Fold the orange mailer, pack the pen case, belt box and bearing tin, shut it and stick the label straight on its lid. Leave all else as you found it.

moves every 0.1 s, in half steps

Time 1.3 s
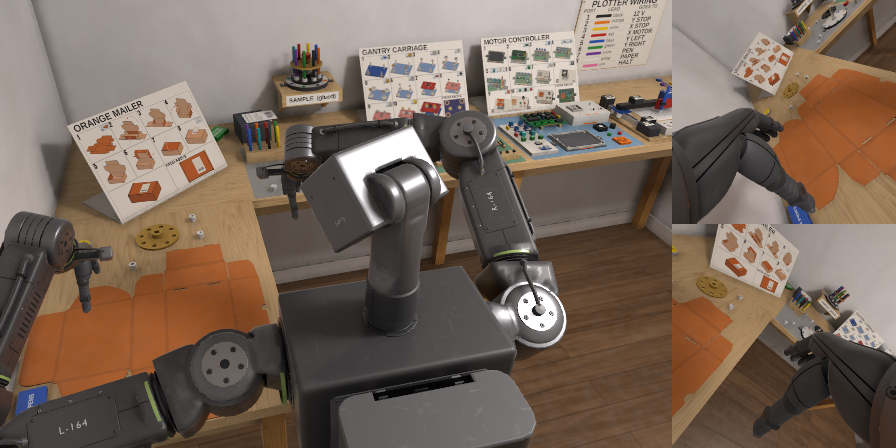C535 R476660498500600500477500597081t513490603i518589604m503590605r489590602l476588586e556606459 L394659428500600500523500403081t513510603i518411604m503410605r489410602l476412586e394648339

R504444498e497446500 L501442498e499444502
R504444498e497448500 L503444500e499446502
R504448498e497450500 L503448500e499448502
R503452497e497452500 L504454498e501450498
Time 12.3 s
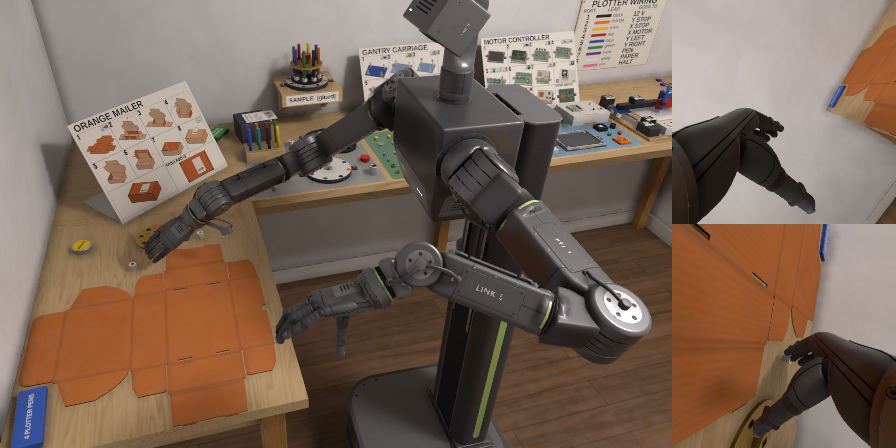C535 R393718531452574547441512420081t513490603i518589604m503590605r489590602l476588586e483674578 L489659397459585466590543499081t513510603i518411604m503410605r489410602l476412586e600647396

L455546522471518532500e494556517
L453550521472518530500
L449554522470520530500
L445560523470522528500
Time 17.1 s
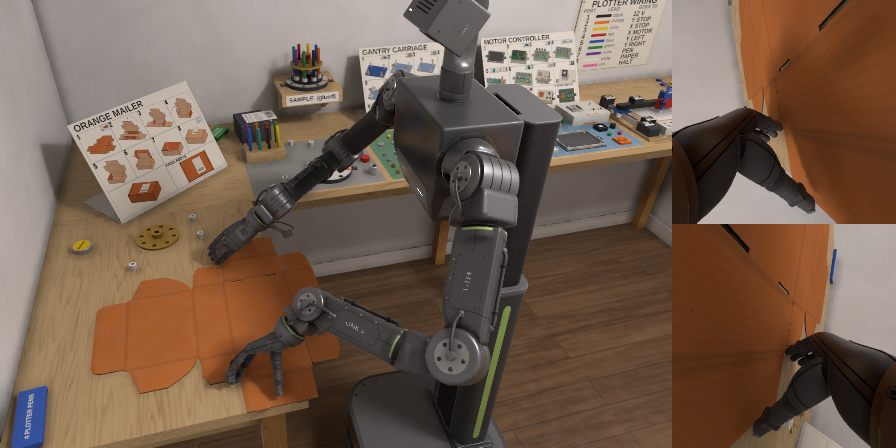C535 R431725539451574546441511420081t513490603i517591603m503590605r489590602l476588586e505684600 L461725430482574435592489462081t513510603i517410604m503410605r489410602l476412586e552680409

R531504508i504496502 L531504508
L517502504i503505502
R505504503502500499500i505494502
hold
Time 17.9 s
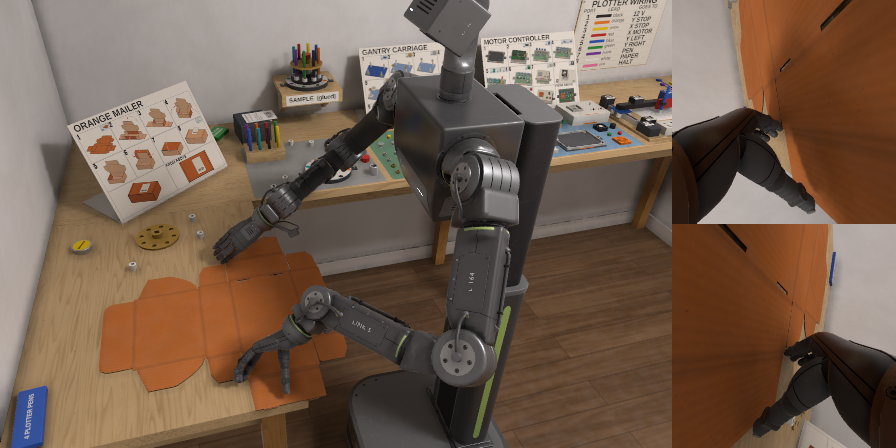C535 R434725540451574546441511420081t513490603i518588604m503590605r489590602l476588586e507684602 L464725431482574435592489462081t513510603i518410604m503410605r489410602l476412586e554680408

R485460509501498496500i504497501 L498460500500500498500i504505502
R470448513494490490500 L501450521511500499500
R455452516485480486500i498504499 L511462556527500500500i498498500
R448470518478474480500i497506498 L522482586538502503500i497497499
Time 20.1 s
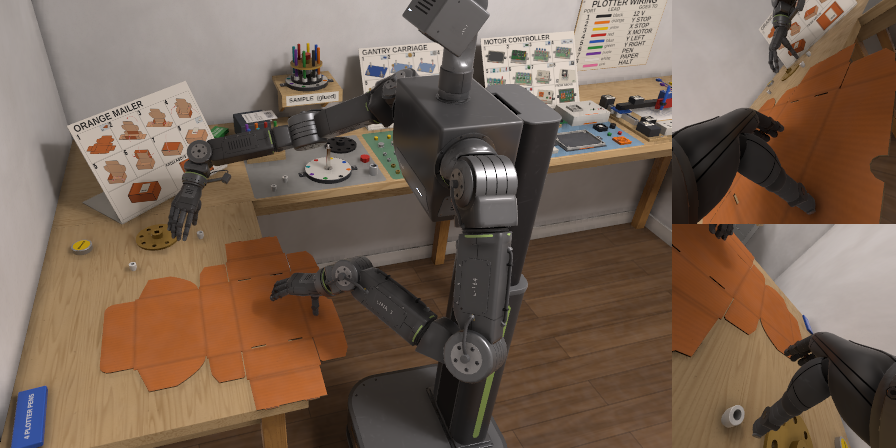C535 R402715548482596480493479403081t513489603i518589604m503590605r489590602l476588586e481664592 L477723487475596510589527463081t513511603i518411604m503410605r489410602l476412586e564693423

hold
hold
R502498499 L502500499
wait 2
Rt501501500i500501500
Rt520513502i501507497m500504499r500501500
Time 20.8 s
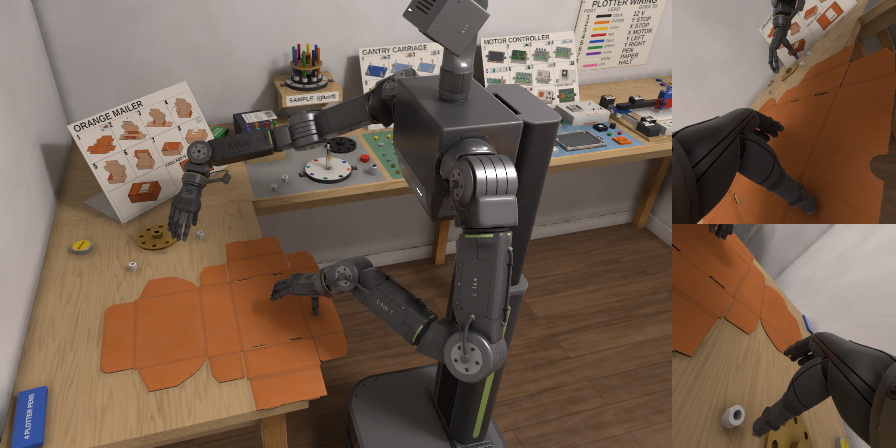C535 R402715548482596480493479403081t514490603i518589604m503590605r489590602l476588586e481664592 L477723487475596510589527463081t513511603i518411604m503410605r489410602l476412586e564693423

Rt544538495i502516491m500514497r499508497l499502499
Rt549562479i504529480m500527490r498517492l496507495
Rt526576464i504526480m500529487r497521488l492512490
Rt494566463i503518483m500524484r497522485l492512489
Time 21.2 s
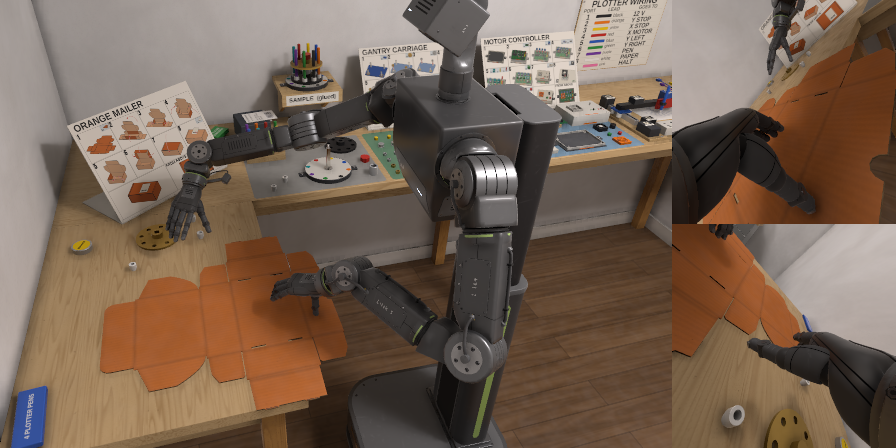C535 R402715548482596480493479403047t568559579i522617586m503619595r487609593l471595580e481664592 L477723487475596510589527463081t513511603i518411604m503410605r489410602l476412586e564693423

Rt481541476i501506493m500513490r498513490
Rm500507493r499508493
Rt491506498i500500499r499504495
Rl499502498 Lt501499500i500499500
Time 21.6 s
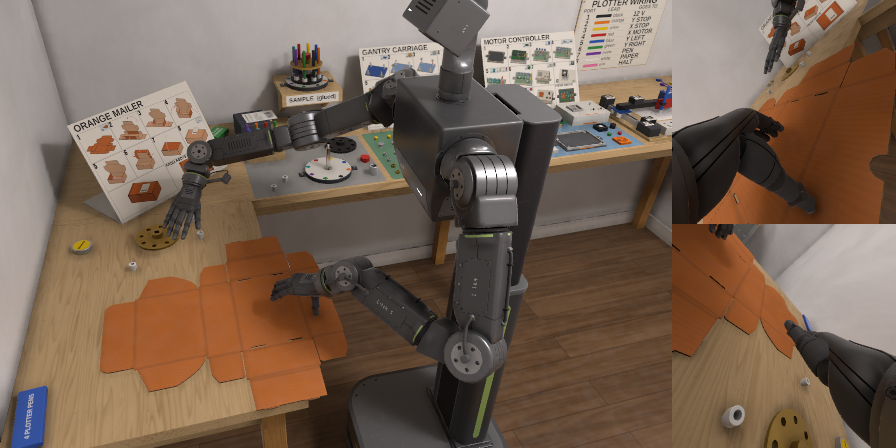C535 R402715548482596480493479403024t548587563i522617585m503629586r485620583l467602574e481664592 L477723487475596510589527463081t513510603i518411604m503410605r489410602l476412586e564693423

Ri500501499l499502498 Lt518490502i500492497m500496500r500499500
Ri500501499l499502498 Lt542464496i502483491m500486497r499492497l499498499
Rl499502498 Lt550438481i504471480m500473490r498483492l496493495
Ri501502498 Lt529423464i504474479m500471487r497479488l492488490
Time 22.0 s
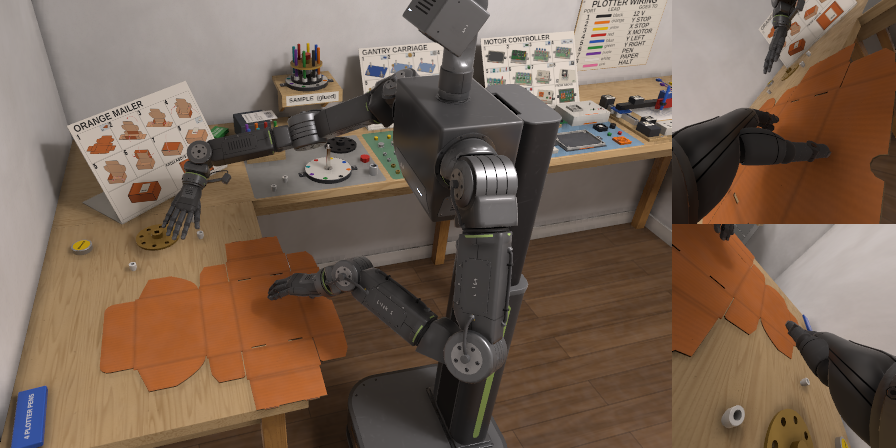C535 R402715548482596480493479403024t547587563i522618585m503629585r485621582l466604571e481664592 L477723487475596510589527463066t561469595i521390592m503390600r488398597l474409583e564693423

Rl500501498 Lt497433463i503484485m500476484r497478485l492488489
Lm500488490r498487490
Ri500501499 Lm500494493r499492492
Ri500501499l500501499 Lt490494498r499496495
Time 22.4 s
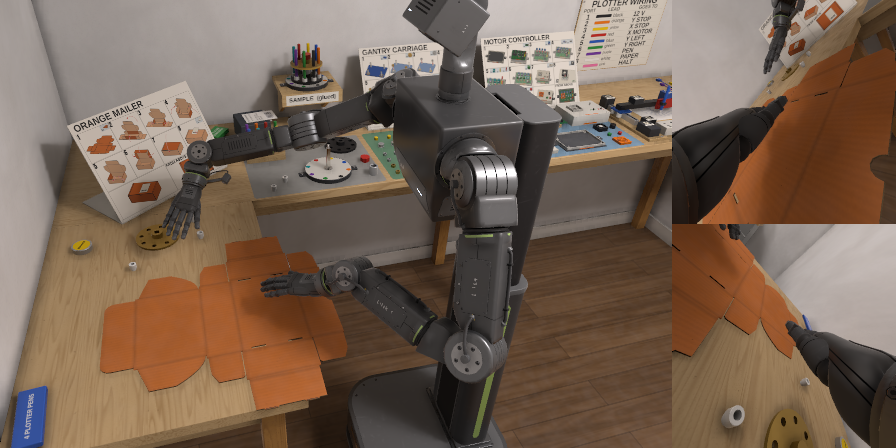C535 R402715548482596480493479403024t547587563i523620583m503629585r485621582l467603572e481664592 L477723487475596510589527463026t551415564i522382585m503373587r486381584l468399574e564693423

Lt494497499l499498498e492494492
Ri500501499 L502498500l499498498e471478468
Ri500501499l499501498 Ll499498498e447460448
Ll499498498e433446438
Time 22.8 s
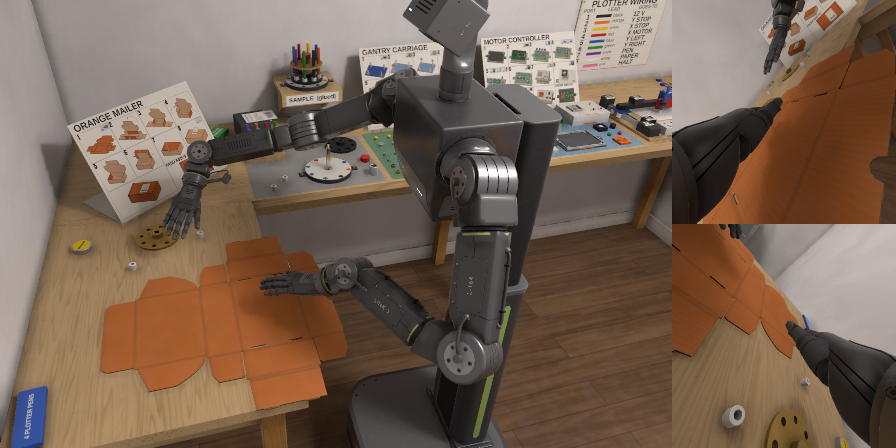C535 R402715548482596480493479403025t547587563i523621581m503629585r485621582l466604571e481664592 L477722487474596510589528463024t546413563i522382585m503372586r485379582l467397572e560690419

Rl500501499 Lt501500499e426440440
Rl500501499 Ll500499498e425436446
Le425436454
Rl500501499 Le425434463
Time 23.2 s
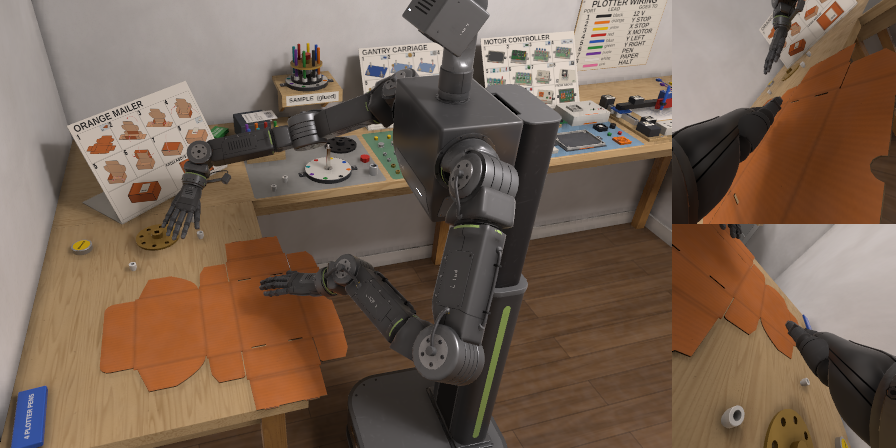C535 R402715547482596480493479403025t547587563i523621581m503629585r485621582l466604571e481664592 L477723487474596510589528463024t547413562i522382585m503372586r485379582l467397572e548680409

Ll500499499e429436472
Le447450483
hold
L502498499500500500500l500499498
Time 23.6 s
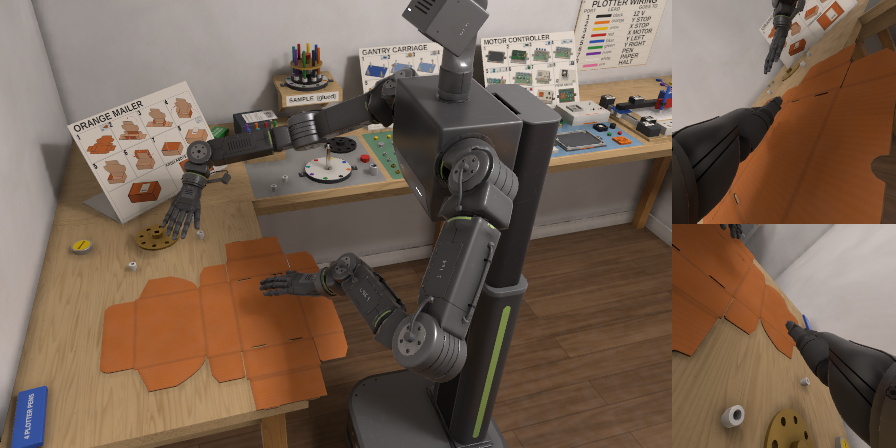C535 R402715548482596480493479403025t547587563i523621581m503629585r485621582l466605570e481664592 L477723487474596510589528464024t547413562i522382585m503372586r485379582l467396571e539671406

hold
hold
Ll500499499
R504504499 L500508500501500502500
R504522499 L498530501505500512500
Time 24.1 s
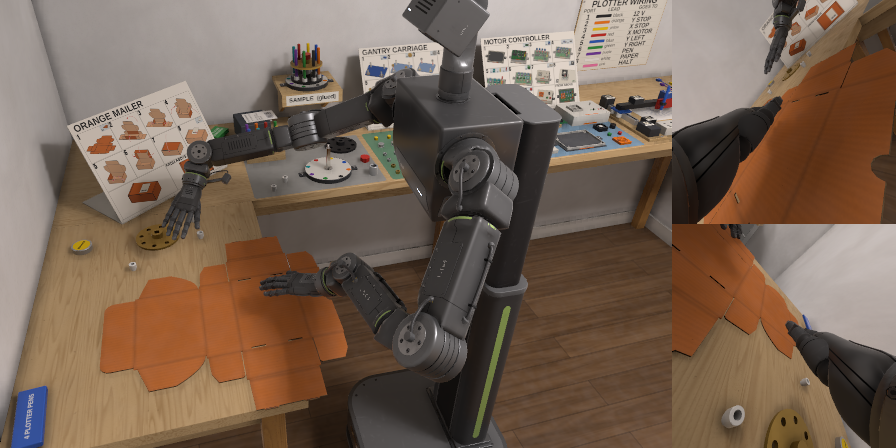C535 R402715548482596480493479403025t547587563i523621581m503629585r485621582l466605570e481664592 L477723487474596510589528464024t547413562i522382584m503372586r485379582l467397572e539671406

R506538501 L495552503508500518500i500498497l499499498
R506550501 L495566503511500523500
R506552500 L497568503509500523500e539548526
R504552501 L498566501507500520500l500499499e536544528
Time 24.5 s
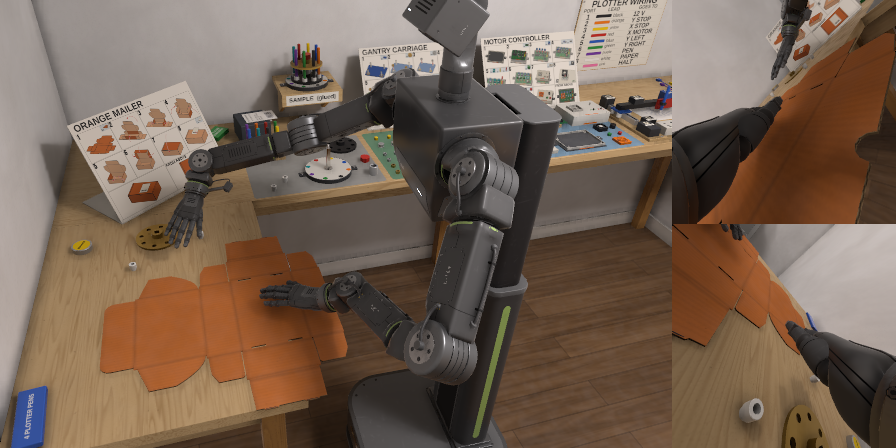C535 R403723548482596480493479403025t547587563i523621581m503629585r485621582l466605570e481666588 L476732488463592515585540465024t547413562i522382585m503372586r485379582l466397572e545678409

R504546499 L500556502506500516500l500499499e528536528
R504528501 L500544500e521526522
L500530500501500511500l500499498e516522518
L494520499495500521500e519526521
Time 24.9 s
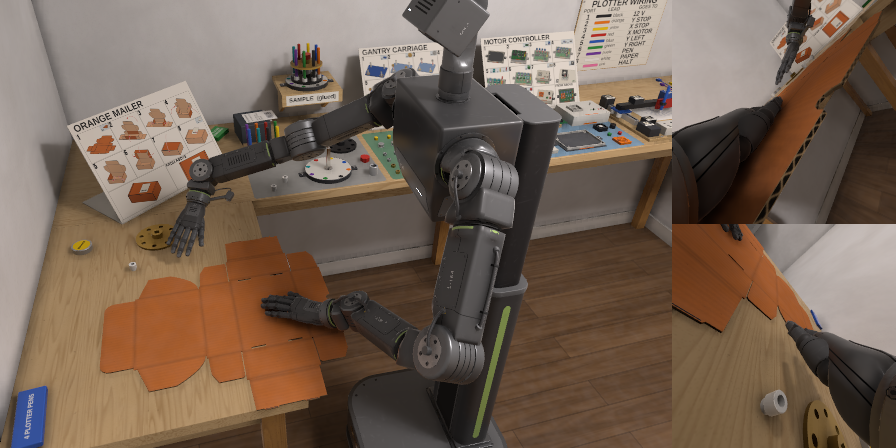C535 R403729548482596480493479403025t547587563i523621581m503629585r485621582l466605570e479667584 L475741488456588518582547467025t547413562i522380583m503372586r485379582l466396571e549683413

L491516496489500534500t499500500i500499498m501501501e526530527
L487516495487500542500m501501501l500499499e525532533
L485516494487500544500i501500499r500501502l500500499
L483516494487500544500i501500499
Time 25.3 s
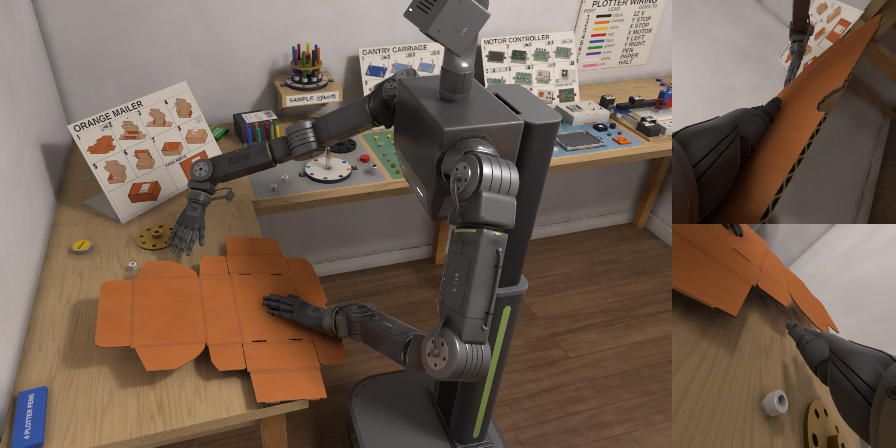C535 R403729548482596480493479403025t547587563i523621581m503629585r485621582l466605570e479667584 L472742487438577513569562463025t545413562i522379581m503371585r485378581l467396571e553688417

R503500488 L483514494485500544500t501500501i501500499l499500499
R509504463501500496500 L481512493485498544500i501500499r500501501l500501500
R516508438502498492500 L483510494488500538500i501503501m501501502r500502502l499500500
R519508422502498490500 L487508495492500525500t500501501i502501499r501502502
